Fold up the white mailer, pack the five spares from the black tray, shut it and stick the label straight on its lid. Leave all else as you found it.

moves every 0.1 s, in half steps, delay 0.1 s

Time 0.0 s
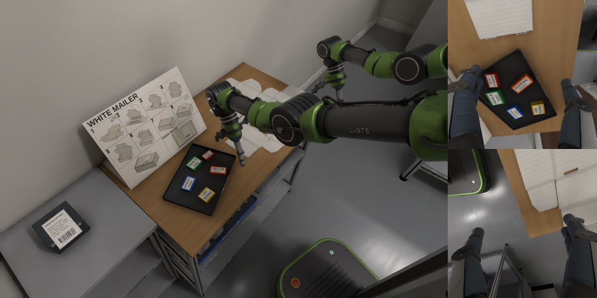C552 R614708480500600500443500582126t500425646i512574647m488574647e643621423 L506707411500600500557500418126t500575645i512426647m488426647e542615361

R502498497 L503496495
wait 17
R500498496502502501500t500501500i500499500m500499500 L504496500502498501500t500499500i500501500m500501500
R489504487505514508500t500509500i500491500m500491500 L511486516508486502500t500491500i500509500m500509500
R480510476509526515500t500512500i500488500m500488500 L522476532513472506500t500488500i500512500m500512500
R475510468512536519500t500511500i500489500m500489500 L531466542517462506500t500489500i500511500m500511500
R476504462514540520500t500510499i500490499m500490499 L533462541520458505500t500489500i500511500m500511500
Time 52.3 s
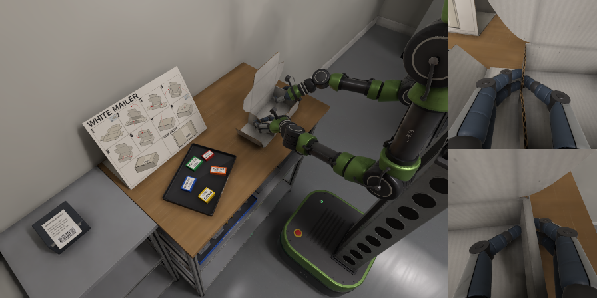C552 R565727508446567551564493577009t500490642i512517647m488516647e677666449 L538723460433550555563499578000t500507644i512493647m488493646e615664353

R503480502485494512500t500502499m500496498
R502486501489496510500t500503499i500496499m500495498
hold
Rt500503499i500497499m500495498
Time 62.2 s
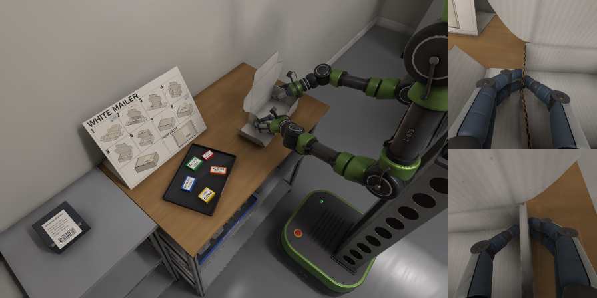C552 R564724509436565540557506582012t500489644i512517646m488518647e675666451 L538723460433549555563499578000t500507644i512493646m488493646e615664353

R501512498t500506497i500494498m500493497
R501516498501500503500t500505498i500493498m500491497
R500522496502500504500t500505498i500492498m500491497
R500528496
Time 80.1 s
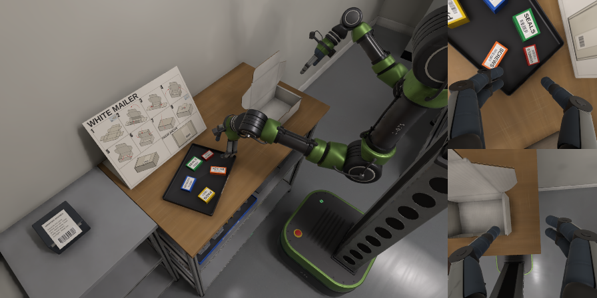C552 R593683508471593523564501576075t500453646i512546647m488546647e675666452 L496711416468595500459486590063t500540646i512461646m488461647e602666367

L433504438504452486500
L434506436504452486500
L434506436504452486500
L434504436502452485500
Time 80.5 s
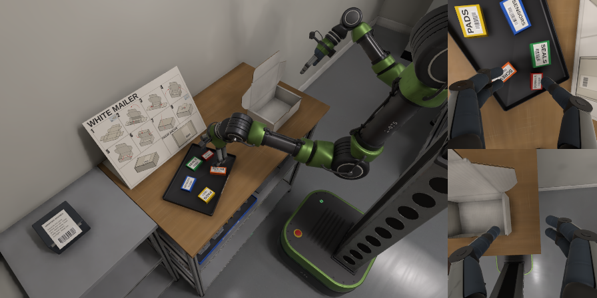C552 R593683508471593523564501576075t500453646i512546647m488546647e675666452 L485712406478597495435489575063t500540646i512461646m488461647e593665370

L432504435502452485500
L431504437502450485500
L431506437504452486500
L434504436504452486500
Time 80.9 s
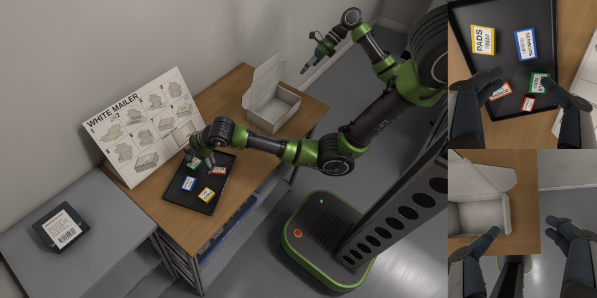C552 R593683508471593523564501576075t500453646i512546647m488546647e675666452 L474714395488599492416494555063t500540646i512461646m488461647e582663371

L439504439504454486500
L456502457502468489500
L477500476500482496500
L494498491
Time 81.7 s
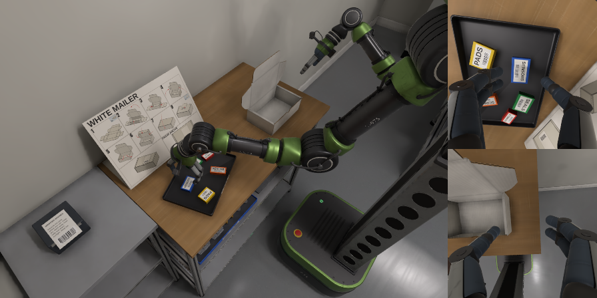C552 R593683508471593523564501576075t500453646i512546647m488546647e675666451 L465714386498600493405500533063t500540646i512461646m488461647e568658371

L502504501t500499500i500501500m500501500
L504530500
L509558501500502500500
L510570499
L507564500
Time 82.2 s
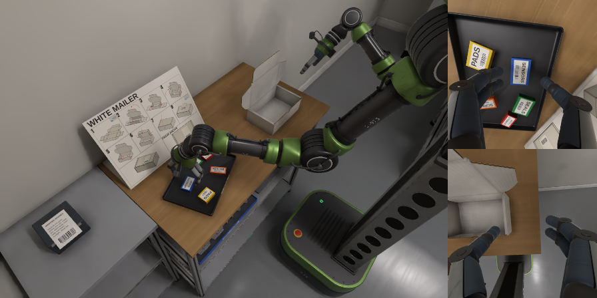C552 R593683508471593523564501576075t500453646i512546647m488546647e675666451 L465719386498600493406501533061t500540646i512461646m488461647e568658372

L504542498
L503522499
hold
Lt500496500i500504500m500504500
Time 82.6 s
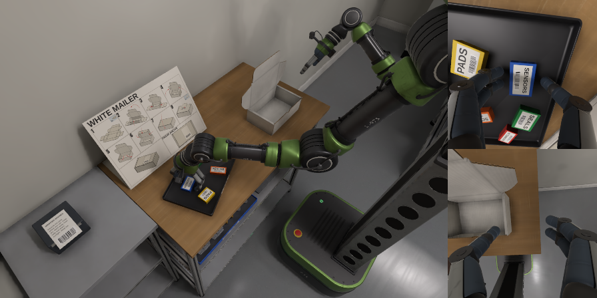C552 R593683508471593523564501576075t500453646i512546647m488546647e675666451 L466727386498600493406501533061t500539646i512462646m488461646e568658372

Lt500488500i500512500m500512500
Lt500488500
Lt500488500i500512500m500512500
Lt500494500i500505500m500510500
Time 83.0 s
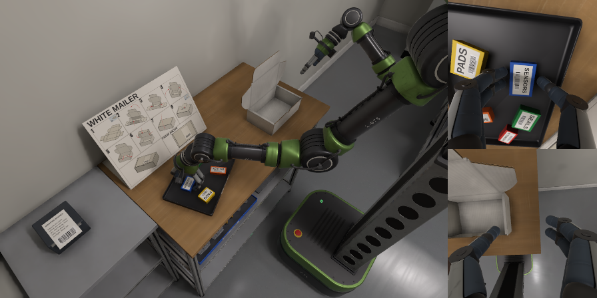C552 R594683508471593523564501576075t500453646i512546647m488546647e675666451 L466727386498600493406501533046t500531646i512470646m488468646e568658372

Lt500495500i500501500m500505500
Lt500498499i500501500m500499500
Lt500493498i500505499m500503499
Lt500488496i500509498m500507498
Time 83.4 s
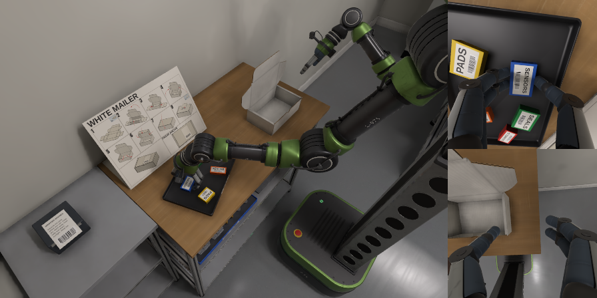C552 R593683508471593523564501576075t500453646i512546647m488546647e675666452 L465727386498600493406500533038t500527646i512473647m488473647e568658372

Lt500486496i500512497m500510498
L504496500
L506464501
L510432506500502500500
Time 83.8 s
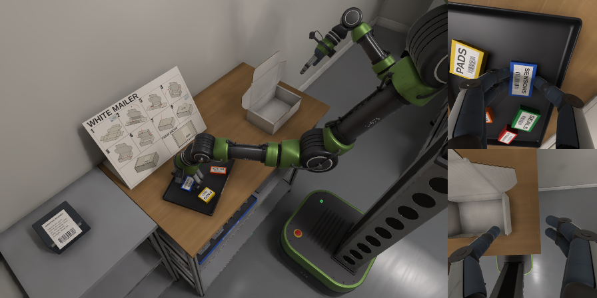C552 R593683508471593523564501576075t500453646i512546647m488546647e675666452 L466727386498600493406501533035t500526645i512474647m488473646e568658372

L520416517499512502500
L535426526500526500500
L548446536500538500500
L554464542500546500500
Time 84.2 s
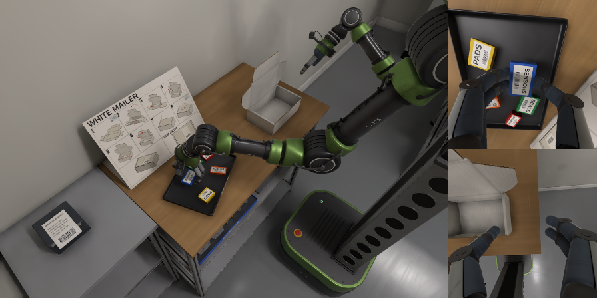C552 R593683508471593523565501576075t500453646i512546647m488546647e675666451 L468717388497600493408500539035t500525645i512474647m488473646e572660372

L558478547500548500500
L560484551500550500500
L564486553500550500500
L564486553500552500500
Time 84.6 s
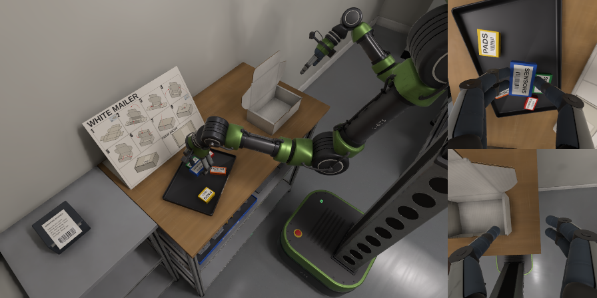C552 R593683508471593523565501576075t500453646i512546647m488546647e675666452 L477712396495600493421500561035t500525645i512474647m488473646e578662372

L565486551502552501500
L566486552502552501500
L565486551500550500500
L564488553500550500500
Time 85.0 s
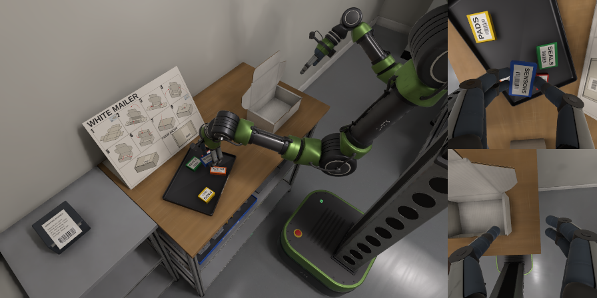C552 R593683508471593523565501576075t500453646i512546647m488546647e675666451 L487710404493600495442500581035t500525645i512474647m488473646e585664371

L564488553500550500500
L564488553501550498500
L565488551500552500500
L565486551500552500500
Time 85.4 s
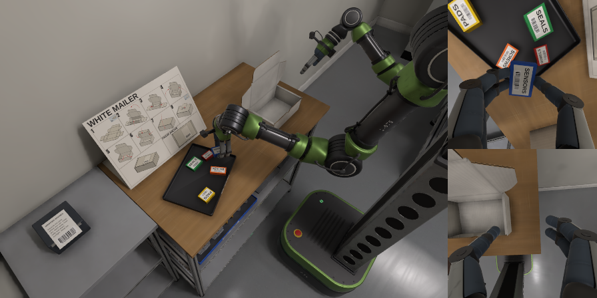C552 R593683508471593523565501576075t500453646i512546647m488546647e675666452 L497708413491600497467500594035t500525645i512474647m488473646e589664371

L565488551500552500500
L565486551501550498500
L563488550501550498500
L563486550500550500500
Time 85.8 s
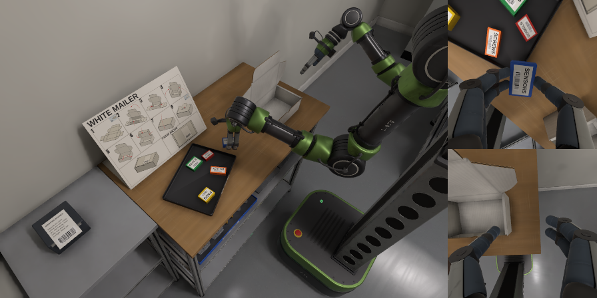C552 R593683508471593523565501576075t500453646i512546647m488546647e675666452 L507706422490600499496500600035t500525645i512474647m488473646e592665372

L564488553500550500500
L564488553500552500500
L564488553500552500500
L564488553500550500500
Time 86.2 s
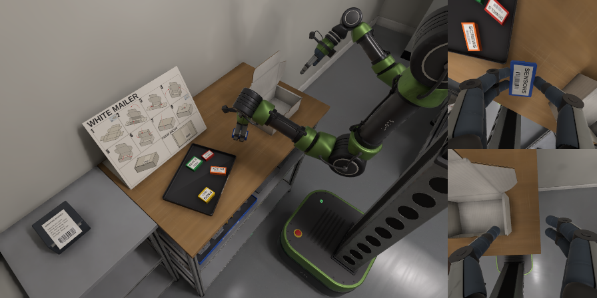C552 R593683508471593523565501576075t500453646i512546647m488546647e675666452 L517704431490600502524501597035t500525645i512474647m488473646e593665372

L564490556500546500500
L567492562501542498500
L578496576501530498500
L586498590
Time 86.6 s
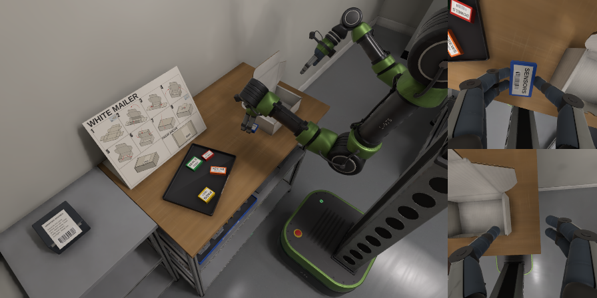C552 R593683508471593523565501576075t500453646i512546647m488546647e675666452 L527703440491599504549501587035t500525645i512474647m488473646e593665374

L593500601
L594502607
L596504608
L596504608
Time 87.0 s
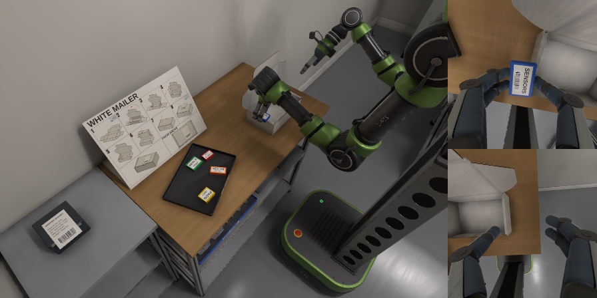C552 R593683508471593523565501576075t500453646i512546647m488546647e675666452 L541703456491600504555501583035t500525645i512474647m488473646e594665377

L597506609
L596504608
L590504602
L580504591
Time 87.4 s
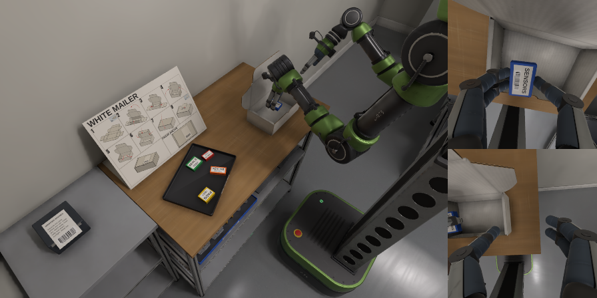C552 R593683508471593523565501576075t500453646i512546647m488546647e675666452 L556704474491600504555501583035t500525645i512474647m488473646e595664384

L556502562
L531500533
L513498510
hold
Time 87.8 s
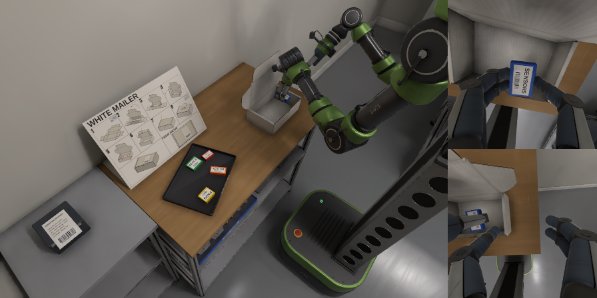C552 R594683508471593523565501576075t500453646i512546647m488546647e675666451 L567705486492600504555501583035t500525645i512474647m488473646e595662390

hold
hold
L501498498502500501500
L501506498
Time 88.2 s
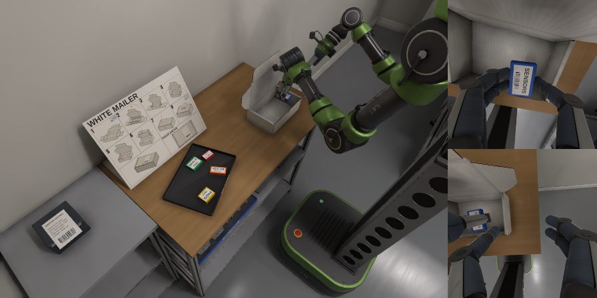C552 R594683508471593523564501576075t500453646i512546647m488546647e675666451 L567705487492600505555500583035t500525645i512474647m488473646e595662390

L501538498
L499574497
L500598496
L500604496
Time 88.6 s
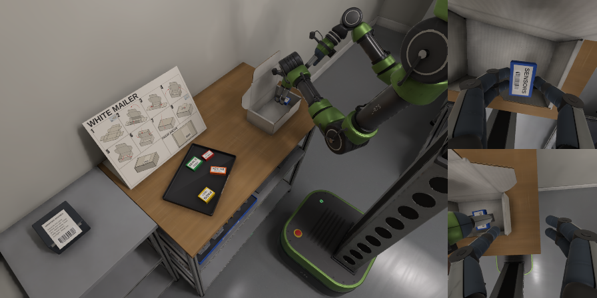C552 R594683508471593523565501576075t500453646i512546647m488546647e675666451 L567712487491599505555500583035t500525645i512474647m488473646e595662390

L500590496
L502570497t500491498i500509498m500508498
L501542498t500497499i500503499m500503499
L501520498t500501500i500499500m500499500
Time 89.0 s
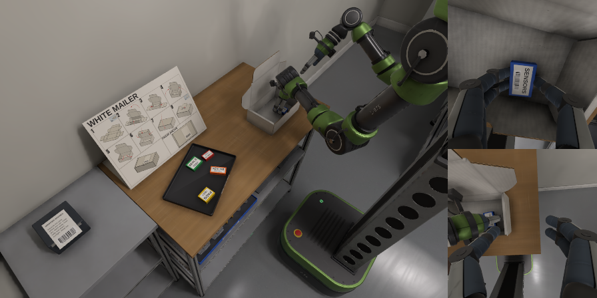C552 R594683508471593523565501576075t500453646i512546647m488546647e675666451 L567726487491600505555500584035t500526645i512474647m488473646e595662389

Lt500502500i500498500m500498500
Lt500503500i500497500m500497501
Lt500502500
Lm500496501
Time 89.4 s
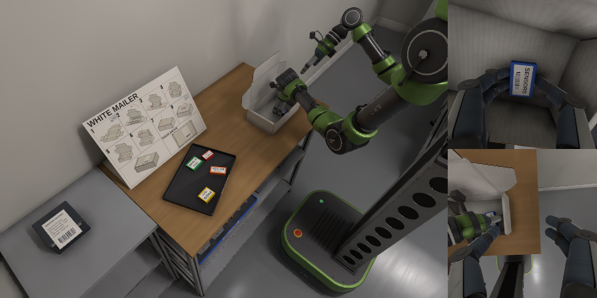C552 R594683508471593523564501576075t500453646i512546647m488546647e675666451 L567727487491599505555500583040t500529645i512471647m488472646e595662389

Lt500501500
L500498496m500495501
L500466496
R501498498 L500428493m500494501
L493392484m500499500
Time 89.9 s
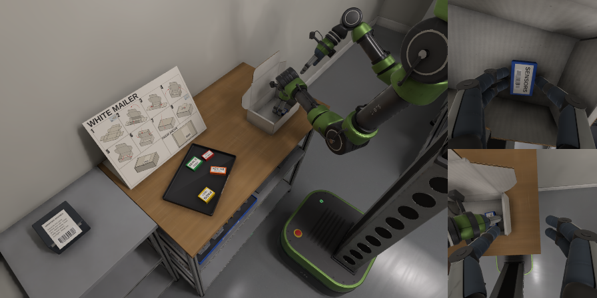C552 R594683508471593523564501576075t500453646i512546647m488546647e675666452 L567725487491599505555500584043t500530645i512470647m488469647e595662389

L481382470t500501500m500502500
L459398444
L438422422t500501500
L420452404t500501500
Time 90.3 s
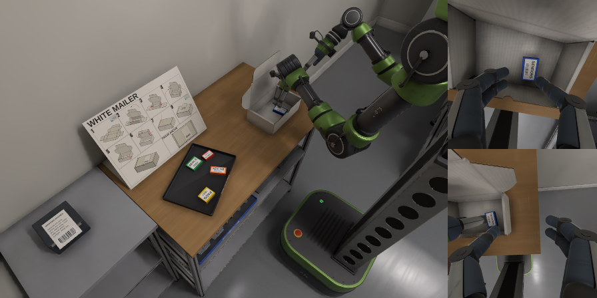C552 R594683508471593523564501576075t500453646i512546647m488546647e675666452 L563708481491599506555500583044t500530645i512470647m488469647e595663386

L410474394
L408486390
L406492389
L408494390
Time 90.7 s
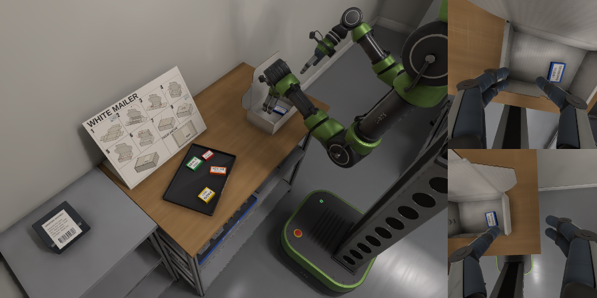C552 R594683508471593523564501576075t500453646i512546647m488546647e675666452 L549703464491599506555499583044t500531645i512470647m488470647e595664379

L408496390t500505500i500496500m500496500
L409498388t500513500i500487500m500488500
L410502386t500514500i500486500m500487500
L413508386497498501500t500510500
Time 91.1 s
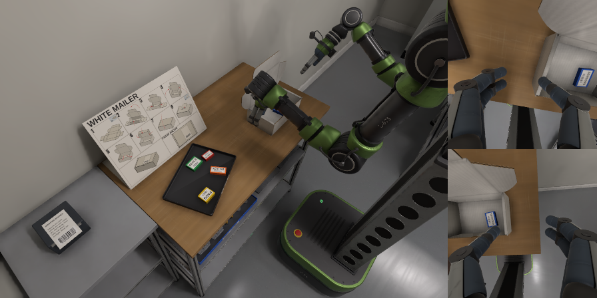C552 R594683508471593523564501576075t500453646i512546647m488546647e675666452 L534703446491599506555499583058t500538645i512463647m488464647e595665375

L416512385497498498500m500495500
L418516382497496498500
L420516381
L420518381
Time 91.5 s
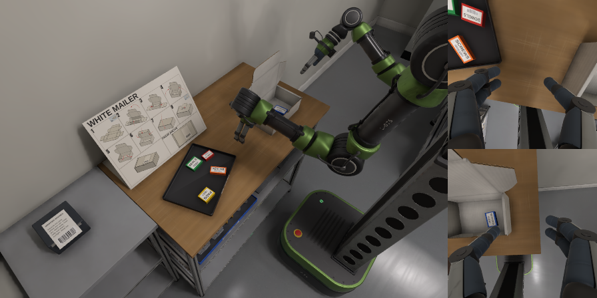C552 R594683508471593523564501576075t500453646i512546647m488546647e675666452 L520705428492600506554499584072t500545645i512456647m488457647e592665373

L422520382497496501500
L420520381
L420520381497496498500
L422520382
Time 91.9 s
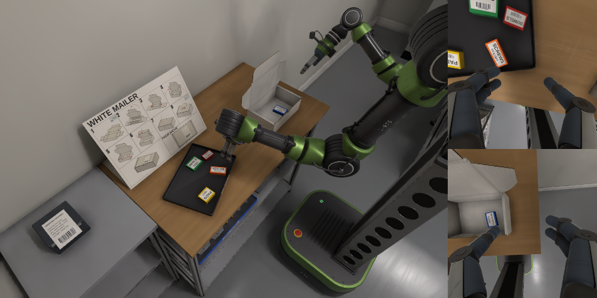C552 R593683508471593523564501576075t500453646i512546647m488546647e675666452 L507708408493600505553500585072t500545645i512456647m488457647e586664371

L422520382497496498500
L422520382
L422518382497496501500
L427518390
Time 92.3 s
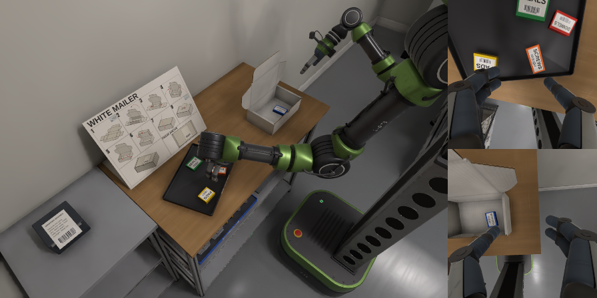C552 R593683508471593523564501576075t500453646i512546647m488546647e675666452 L494712389494600504551500586072t500545645i512456647m488457647e576661368

L436514402498498499500
L457510432
L478504463
hold
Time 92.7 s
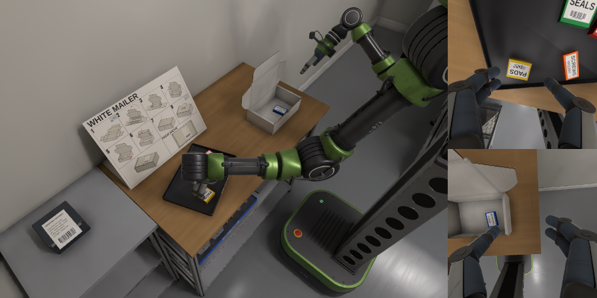C552 R593683508471593523564501576075t500453646i512546647m488546647e675666452 L484714374495600504550499587072t500545645i512456647m488457647e565657364

hold
hold
hold
hold
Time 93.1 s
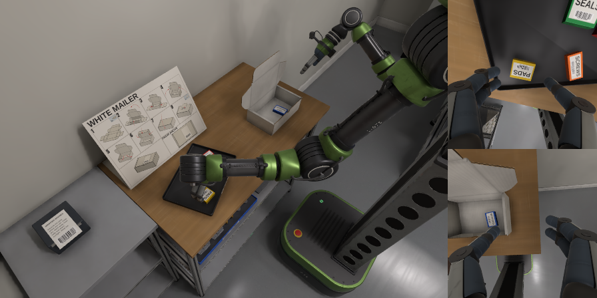C552 R593683508471593523564501576075t500453646i512546647m488546647e675666452 L483714373494600503550500587072t500545645i512456647m488457647e564657363

L503498499
L504496500
hold
L504496500
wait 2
L503528499
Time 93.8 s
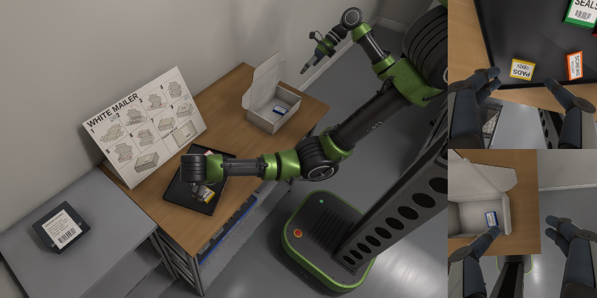C552 R593683508471593523564501576075t500453646i512546647m488546647e675666452 L484714373494600503550500587072t500545645i512456647m488457647e564657363

L503558499
L503574499
L503566499
L503544499
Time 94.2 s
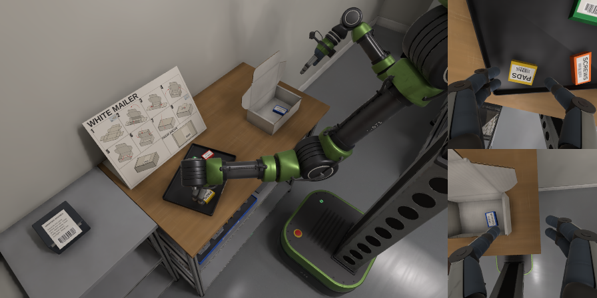C552 R593683508471593523564501576075t500453646i512546647m488546647e675666452 L484721373495600503550500587072t500545645i512456647m488457647e564656363

hold
hold
Lt500496500i500504500m500504500
Lt500488500i500512500m500512500
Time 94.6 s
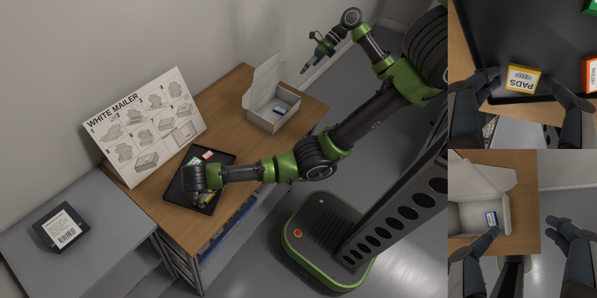C552 R593683508471593523564501576075t500453646i512546647m488546647e675666452 L484727373495600503550500587072t500545645i512456647m488457647e563656363

Lt500488500
Lt500488500i500512500m500512500
Lt500498500i500502500m500501500
Lt500494499i500504499m500505499
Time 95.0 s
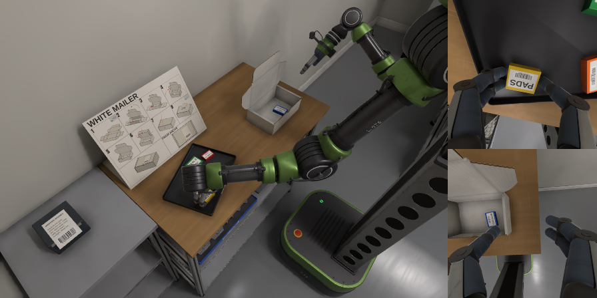C552 R593683508471593523564501576075t500453646i512546647m488546647e675666452 L484727373494600503550500587050t500534645i512467647m488466647e563656363

Lt500490497i500507498m500509498
Lt500487497i500509498m500511498
L502492501
L503464502t500488497i500510498m500512498
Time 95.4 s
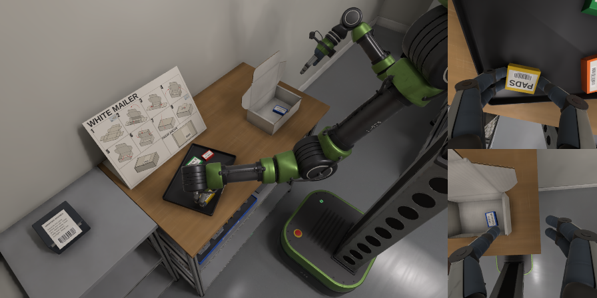C552 R593683508471593523564501576075t500453646i512546647m488546647e675666452 L484727373494600503550500587046t500531645i512469646m488467646e563656363

L508430510t500488498
L526414535m500512498
L546416563501502503500
L563436588
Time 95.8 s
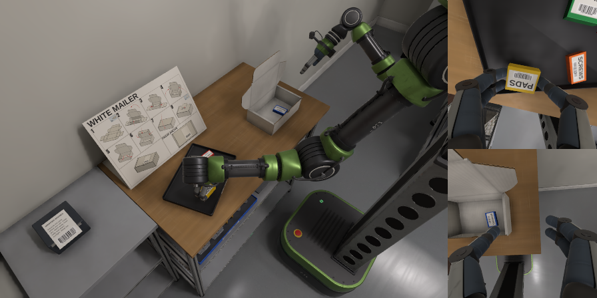C552 R593683508472593523565501576075t500453646i512546647m488546647e675666452 L485717376494600503550500587046t500531645i512469646m488467646e565657364

L576456603
L582470611502504501500
L583476614
L583478614
